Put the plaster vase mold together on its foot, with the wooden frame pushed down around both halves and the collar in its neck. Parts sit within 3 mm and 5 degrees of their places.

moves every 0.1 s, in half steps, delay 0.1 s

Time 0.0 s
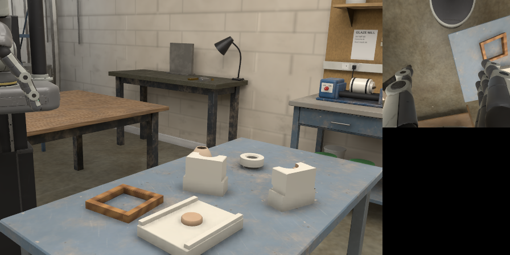C513 R395537443500600500585500553152t500408676i530590678m500590678r470590678e362424525

hold
B500500502
B500500509
B500500518
B500500526
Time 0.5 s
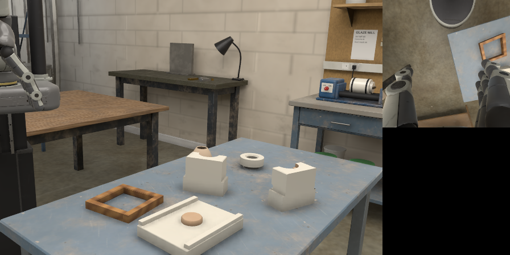C513 R398537444500600500583500556152t500408676i530590678m500590678r470590678e363424525

R501500501 B500500534
R501500501 B500500542
B500500549
R501500501 B500500556
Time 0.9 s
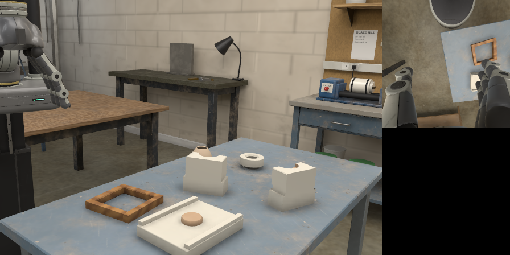C513 R413537453500600500576500565152t500408676i530590678m500590678r470590678e367424529

B500500562
B500500567
B500500571
B500500575
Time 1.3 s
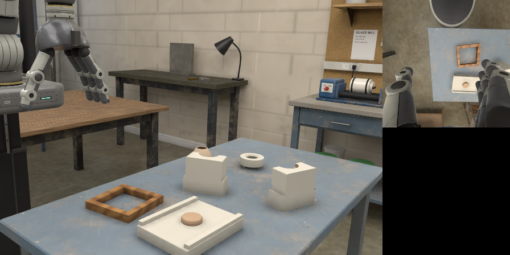C513 R433538471500600500561500580152t500408676i530590678m500590678r470590678e373424536

R501498501 B500500578
B500500579
B500500580
B500500580
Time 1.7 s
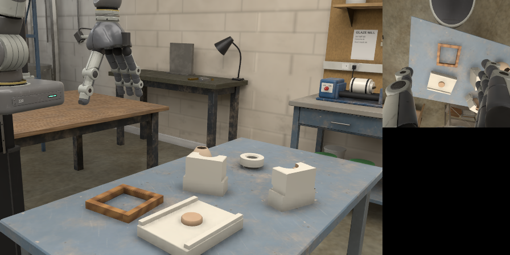C513 R453537498500600500539500592152t500408676i530590678m500590678r470590678e378424546

B500500579
B500500577
B500500574
B500500570
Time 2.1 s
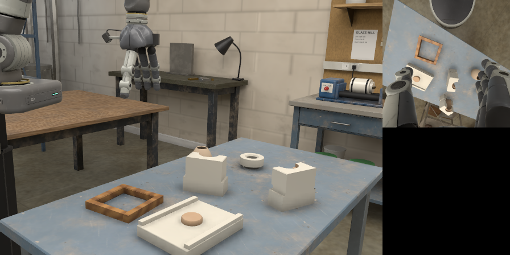C513 R465537528500600500516500599152t500408676i530590678m500590678r470590678e381424556

R499500499 B500500566
B500500560
B500500554
B500500547
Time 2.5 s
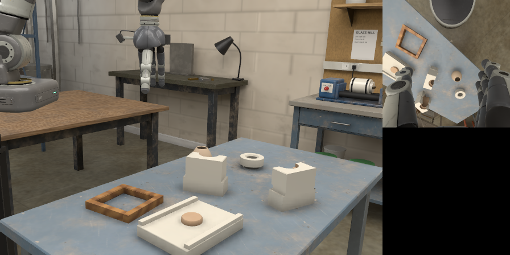C513 R469537552500600500498500600152t500408676i530590678m500590678r470590678e381424565

B500500540
B500500532
R500500497 B500500524
B500500515
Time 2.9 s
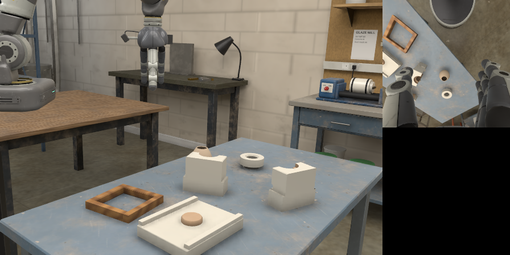C513 R469537567500600500487500599152t500408676i530590678m500590678r470590678e381424569

R500500497 B500500507
B505500501
B516500500
B529500500
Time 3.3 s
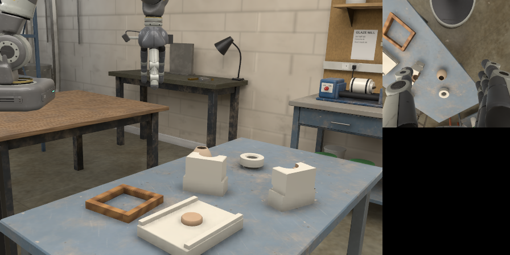C513 R471537568500600500486500599152t500408676i530590678m500590678r470590678e383424570

B541500499
B550500499
B557500500
B560500500
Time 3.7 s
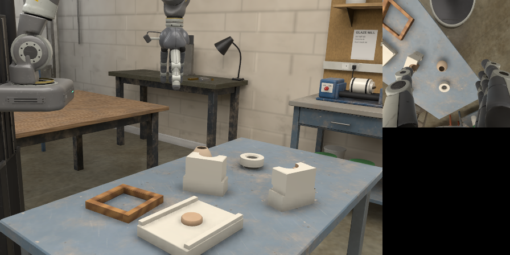C513 R496537571500600500486500599152t500408676i530590678m500590678r470590678e404424573

B561500500
B559500500
B553500500
B545500500
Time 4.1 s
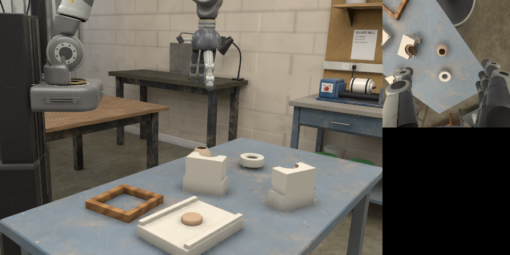C513 R519538574500600500486500599152t500408676i530590678m500590678r470590678e430424577

B534500500
B521500500
B509500500
hold
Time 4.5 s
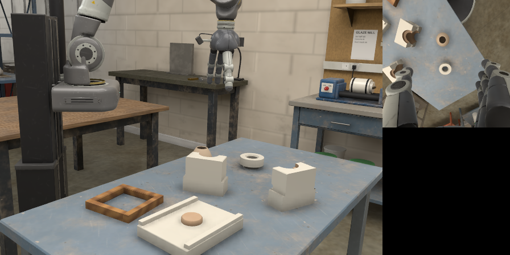C513 R529538576500600500486500599152t500408676i530590678m500590678r470590678e441424578

hold
hold
hold
R503500497t500508500i500492500m500492500r500492500
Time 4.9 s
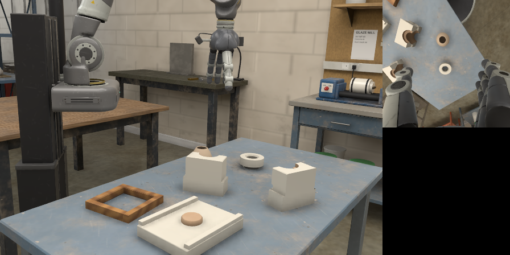C513 R529537576500600500486500599152t500408676i530590678m500590678r470590678e440424578

R503502491t500512500i500488500m500488500r500488500
R513506479500502500500t500511500i500489500m500489500r500489500
R524510464500504500500t500501500i500501500m500501500r500501500
R536516446500510500500t500508502i500498501m500498501r500498501
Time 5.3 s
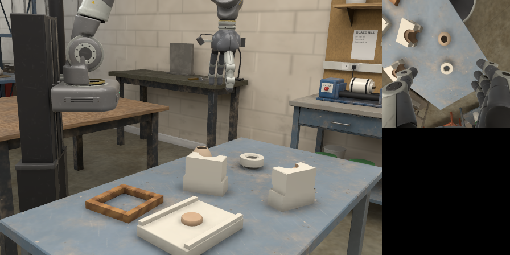C513 R532539571500600500487500599137t500419677i530579679m500579679r470579679e444425578

R543520430500518500500t500501499i500498499m500498499r500498499
R552526416500530500500t500502499i500497499m500497499r500497499
R559528409500540500500t500500499i500501500m500501500r500501500
R561530406499546499500t500510501i500496501m500496501r500496501
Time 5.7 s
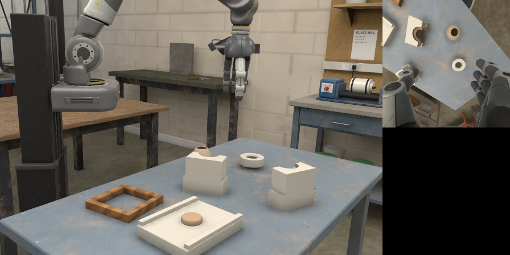C513 R543544554499600500509500600134t500421676i530578678m500578678r470578678e458432576

R560532405499548499500t500501500i500498500m500498500r500498500
R559532406500548497500t500504501i500495500m500495500r500495500
R559534406500546497500t500495499i500502499m500502499r500502499
R560538408499546499500e570562474
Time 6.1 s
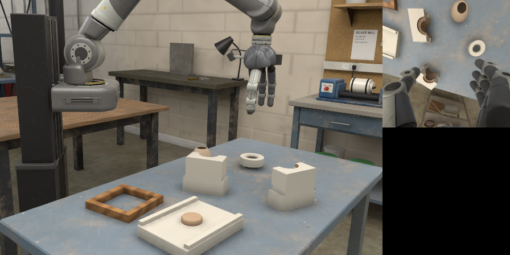C513 R556551533499600501545500590126t500424677i530574679m500574679r470574679e474443570

R560540408497548497500e570570471
R559544412499548496500e565576463
R554548413500546497500
R550554418499540499500
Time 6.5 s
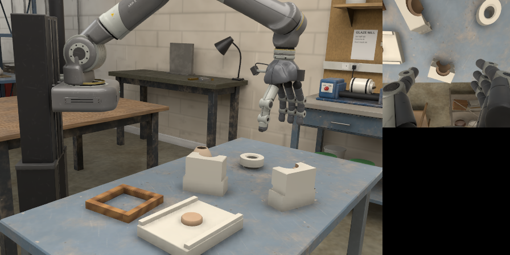C513 R569561513499600501574500567133t500421676i530577678m500577678r470577678e490461561

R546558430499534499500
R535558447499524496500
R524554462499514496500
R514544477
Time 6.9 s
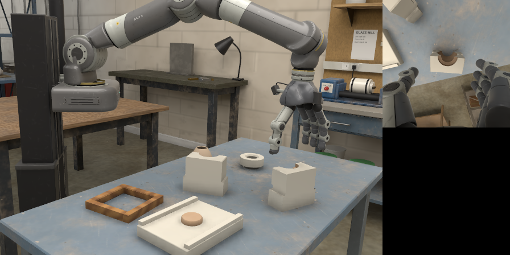C513 R577575499499600500586501552133t500421676i530577678m500577678r470577678e497478552

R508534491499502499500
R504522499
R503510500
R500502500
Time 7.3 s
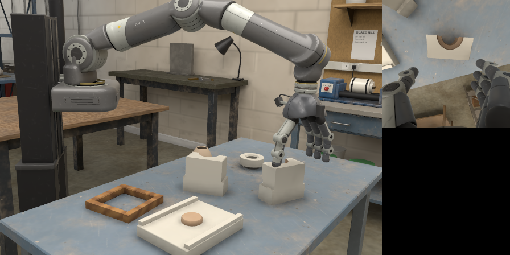C513 R578579499499600500586501551133t500421676i530577678m500577678r470577678e499482550

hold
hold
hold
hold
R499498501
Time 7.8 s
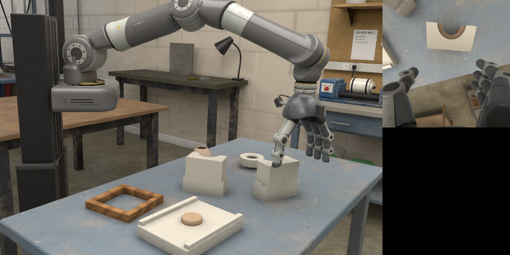C513 R578579499500600500586500551133t500421676i530577678m500577678r470577678e499481550

R496496507
R489492520
R485488533500502500500
R479490541
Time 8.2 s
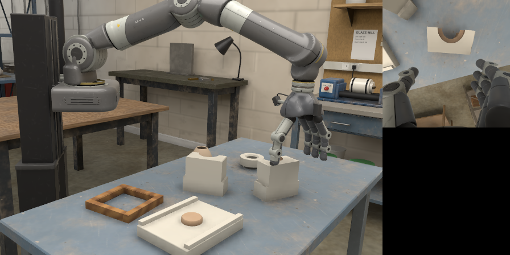C513 R576578503500600500586500551133t500421676i530577678m500577678r470577678e497477554

R479494541500502500500
R485506533
R489514520
R496514510
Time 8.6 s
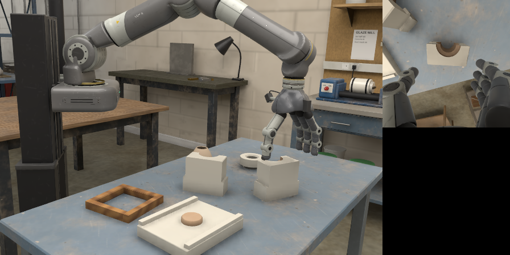C513 R572579510500600500587500550133t500421676i530577678m500577678r470577678e496471559

R500508503
R500504500
hold
hold
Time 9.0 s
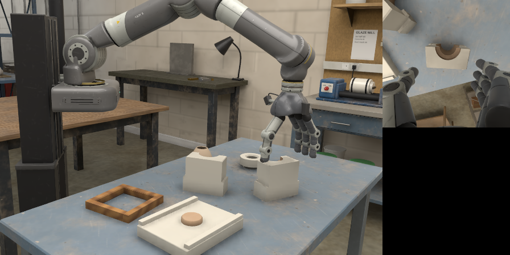C513 R572580510500600500587500550133t500421676i530577678m500577678r470577678e496471559

R497500503
R496500507
R493504516
R490510521e499492518
R493520516e504502516
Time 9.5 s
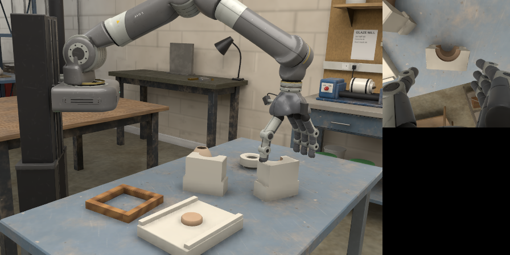C513 R571581512500600500587500550133t500421676i530577678m500577678r470577678e495470562

R497532506t500506500i500495500m500495500r500495500
R499542499t500513500i500488500m500488500r500488500
R499544499i500488500m500488500r500488500
R500536500i500488500m500488500r500488500
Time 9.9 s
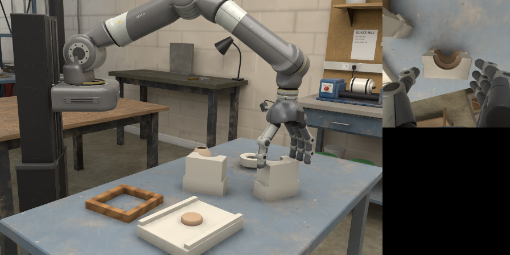C513 R570588514500600500587500550117t500429676i530569678m500569678r470569678e497474562

R500528500t500505499i500500501m500499500r500488500
R499518499t500492499i500501500m500501500r500488500
R499510499t500498501i500496501m500496501r500499501
R500504500t500508502i500490501m500490501r500499501
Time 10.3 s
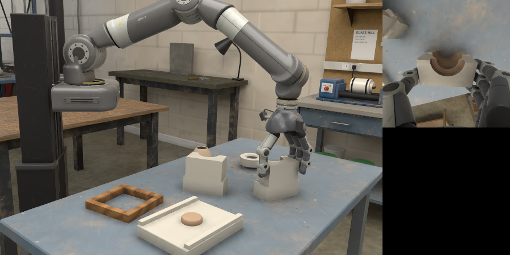C513 R570594514500600500587500550115t500429676i530568678m500567678r470555678e498476561

Rt500520502i500486501m500486501r500495500
Rt500522501i500486501m500486501r500492500
Rt500523500i500482500m500482500r500490499
Rm500481500
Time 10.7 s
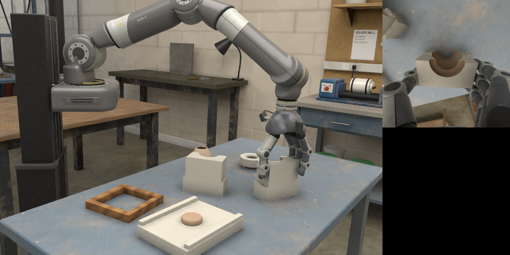C513 R570594514500600500587500550109t500433677i530565678m500565678r470551678e498476561

Ri500481500
Rr500498500
R500496500
R500490500
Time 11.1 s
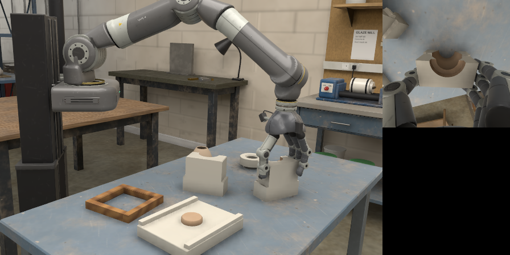C513 R570594514500600500587500550108t500433677i530565678m500565678r470545678e498476561

R499472499
R493452496500502500500
R476438479500506500500
R456438459500510500500
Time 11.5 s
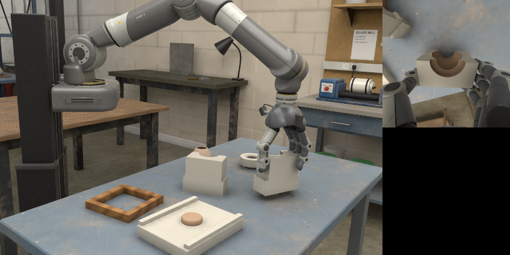C513 R568586512500600500588500548108t500433677i530565678m500565678r470545678e495470561

R437442441500522500500
R422452429501536501500e473460488
R414464422501546501500
R413474420501550501500
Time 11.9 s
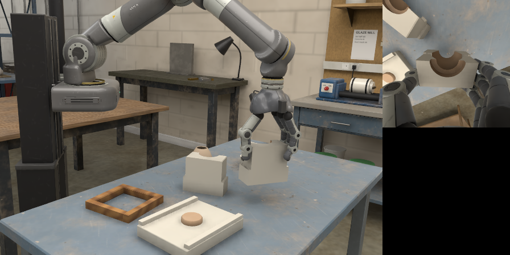C513 R552576497501600500597499525108t500433677i530565678m500565678r470545678e489460558

R412480416499552501500
R409486416499552501500
R412488419501552501500
R410492417501552501500
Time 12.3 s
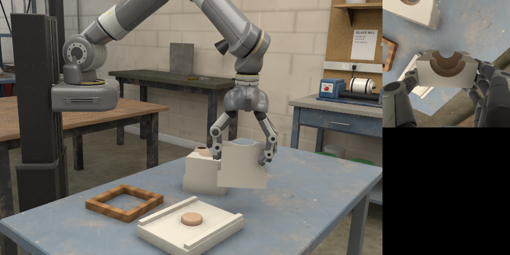C513 R532573478500600500599500484108t500433677i530565678m500565678r470545678e485457551

R410494417500550500500e494506466
R409496419499550501500e495510465
R414500424499546501500e494512458
R419504426500540500500
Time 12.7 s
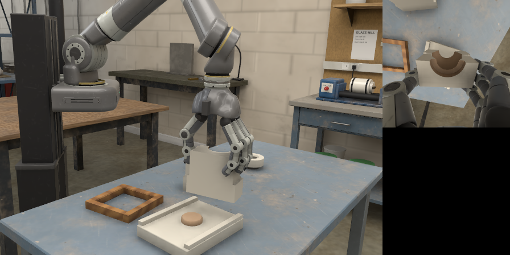C513 R510574458500600500583500445108t500433677i530565678m500565678r470545678e483458543

R429504436500528500500
R442506448500516500500
R459508462499508501500
R471508472
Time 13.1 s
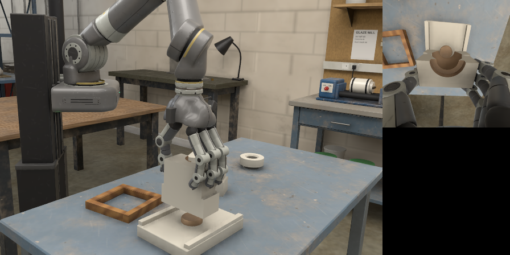C513 R499576448500600500576500435108t500433677i530565678m500565678r470545678e481461534

R486506486
R493502496
hold
hold
